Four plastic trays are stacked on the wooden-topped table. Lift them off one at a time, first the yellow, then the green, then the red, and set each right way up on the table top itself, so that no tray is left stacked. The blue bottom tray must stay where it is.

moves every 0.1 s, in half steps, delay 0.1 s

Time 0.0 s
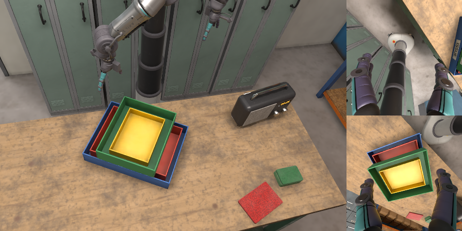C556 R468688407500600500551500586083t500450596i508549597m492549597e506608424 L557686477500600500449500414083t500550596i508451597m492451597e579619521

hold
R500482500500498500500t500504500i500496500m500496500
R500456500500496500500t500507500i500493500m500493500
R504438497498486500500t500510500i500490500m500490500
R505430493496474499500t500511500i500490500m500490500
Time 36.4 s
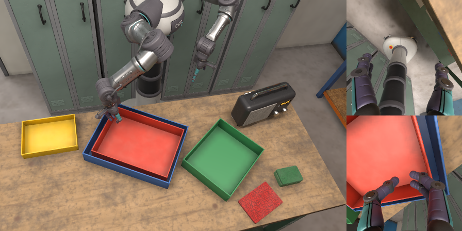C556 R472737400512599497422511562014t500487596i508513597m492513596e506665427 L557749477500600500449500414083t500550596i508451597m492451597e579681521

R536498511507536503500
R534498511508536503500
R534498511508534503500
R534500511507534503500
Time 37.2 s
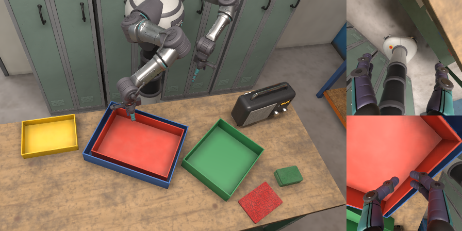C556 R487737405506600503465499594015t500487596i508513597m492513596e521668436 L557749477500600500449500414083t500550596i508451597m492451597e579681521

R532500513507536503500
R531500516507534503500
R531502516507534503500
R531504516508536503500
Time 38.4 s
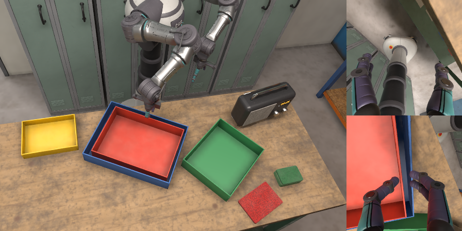C556 R504741413504599513530486594015t500487596i508513597m492513596e532673447 L557749477500600500449500414083t500550596i508451597m492451597e579681521

hold
R500510500
R502522500
R502528500
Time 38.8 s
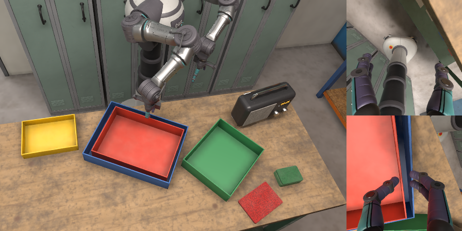C556 R504742413505599513531486594015t500487596i508513597m492513596e532674446 L557749477500600500449500414083t500550596i508451597m492451597e579681521

R500526500
R497524496
R497524492
R496532486
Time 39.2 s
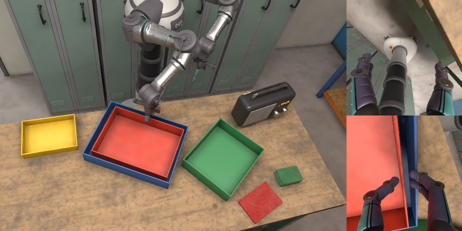C556 R504748412505599513530486594015t500487596i508513597m492513596e532677445 L557749477500600500449500414083t500550596i508451597m492451597e579681521

R493538483
R494528489
hold
R500500500
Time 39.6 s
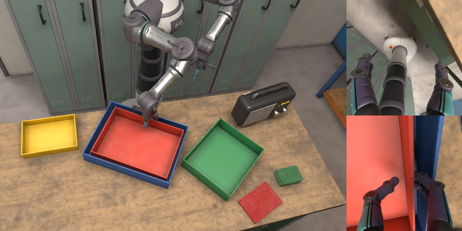C556 R503754410505599513530486594015t500487596i508513597m492513596e531682441 L557749476500600500449500414083t500550596i508451597m492451597e579681521

Ri500499499
R500498498
R497498490m500499500
R496500486i500499500m500499501
R497500496
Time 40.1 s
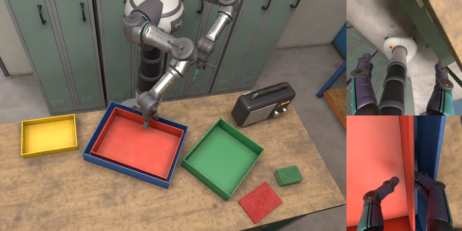C556 R503754409505599513530486594015t500487596i508513597m492513597e530682440 L557749477500600500449500414083t500550596i508451597m492451597e579681521

R501500510m500499500
R504500512
hold
hold
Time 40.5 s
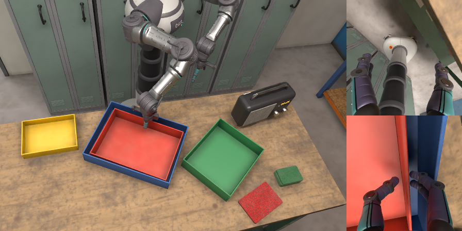C556 R503754409505599513530486594014t500487596i508513597m492512597e531682440 L557749477500600500449500414083t500550596i508451597m492451597e579681521

hold
Rt500503500i500496500m500496500
Rt500505500i500495500m500495500
Ri500495500m500495500
Rt500505500i500495500m500495500
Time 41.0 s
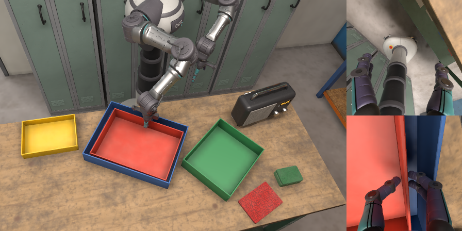C556 R503754409505599513530486594008t500490596i508509597m492509597e531682441 L557749477500600500449500414083t500550596i508451597m492451597e579681521

Rt500505500i500495500m500495500
Rt500505500i500495500m500495500
R500496502492500503500t500501499i500498499m500498499
R501492504481500507500t500512492i500490494m500489494
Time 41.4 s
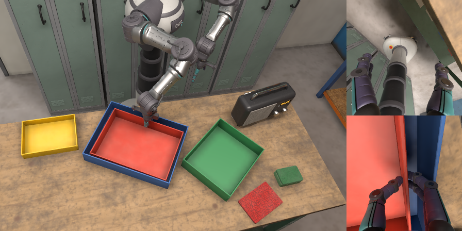C556 R503754409504599512530487594001t500493597i508506598m492506598e531682441 L557749477500600500449500414083t500550596i508451597m492451597e579681521

R503486504473500508500t500523483i500481488m500481488
R503480506469500509500t500528476i500477484m500477484
R501476510469500511500i500478485
R504470516469500511500i500479486m500479486e518474554
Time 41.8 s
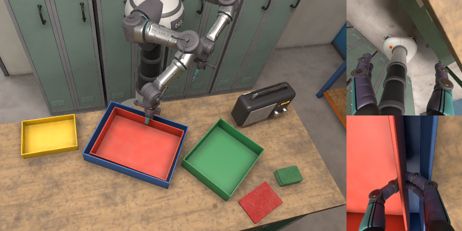C556 R503752410499600495531505595000t500494595i508504596m492504596e535680448 L557749476500600500449500414083t500550596i508451597m492451597e579681521

R504464516467500511500e515464559
R504458514467500511500e509464559
R503454510469500511500e502462556
R501452506467500511500e491448546
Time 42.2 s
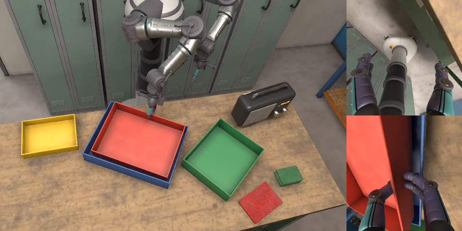C556 R504743413490595469529532590000t500493596i508504596m492504596e538674460 L557749476500600500449500414083t500550596i508451597m492451597e579681521

R499456504473500508500e480442529
R498464502e478450515
R500476502e483468507
Re492488503
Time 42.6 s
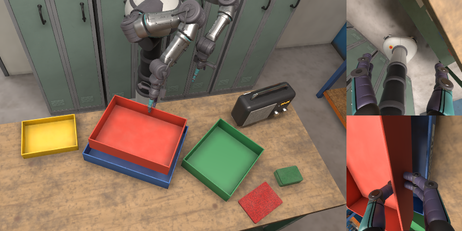C556 R504735413487589457527545585000t500493596i508504596m492504596e535662467 L557749477500600500449500414083t500550596i508451597m492451597e579681521

Rt500529475i500480488m500480487
R500496500496500501500
R500496500
hold
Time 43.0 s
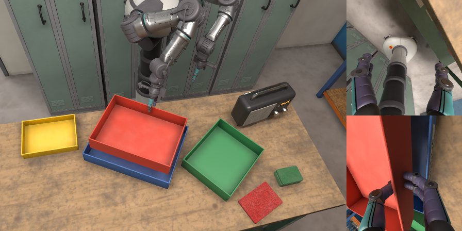C556 R504734413487589456528546585000t500493596i508504596m492504596e534660467 L557749476500600500449500414083t500550596i508451597m492451597e579681521

hold
R491498483e488492475
R482498462e476486449
R469496440e470494432
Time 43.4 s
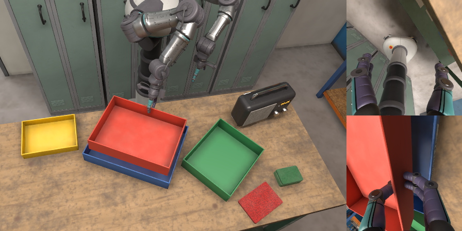C556 R503735411487589456528546585000t500493596i508504596m492504596e533660464 L557749477500600500449500414083t500550596i508451597m492451597e579681521

R459496425500500502500e466502422
R450496418e458508417
R443496413e454512422
R439496414498500500500e451520424
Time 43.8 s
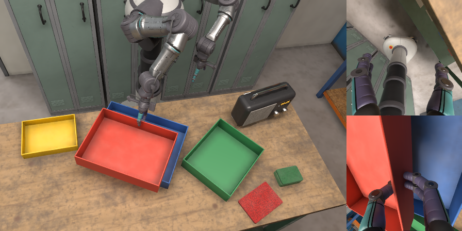C556 R493735394487590458527545585000t500493596i508504596m492504596e525658448 L557749476500600500449500414083t500550596i508451597m492451597e579681521

R435496416500500500500e449526431
R432494419e454538436
R430494421t500529474m500480488e453546440
R428496424498500500500e443546444
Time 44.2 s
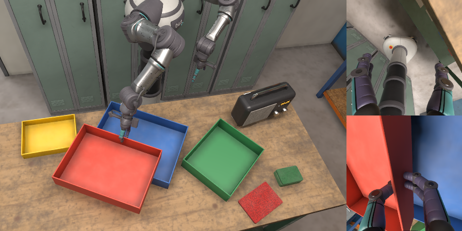C556 R479735376487590459527543586000t500493596i508504596m492504596e514664432 L557749476500600500449500414083t500550596i508451597m492451597e579681521

R425500426e432544447
R423508432500500500500
R426520438
R436534447
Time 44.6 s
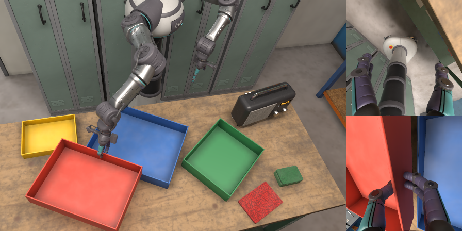C556 R462737361487591460528542587000t500493596i508504596m492504596e500675421 L557749476500600500449500414083t500550596i508451597m492451597e579681521

R448546459498498500500
R464552473
R479554483
R491548491
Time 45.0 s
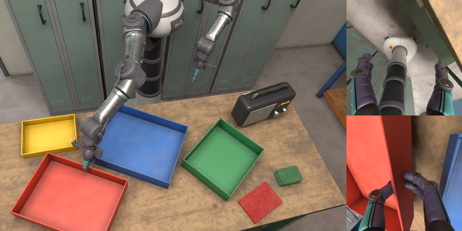C556 R452747353487591461527541587000t500493596i508504596m492504596e484689416 L557749476500600500449500414083t500550596i508451597m492451597e579681521

R495538497
R498528498
R500518500
R502508500t500529472i500480488
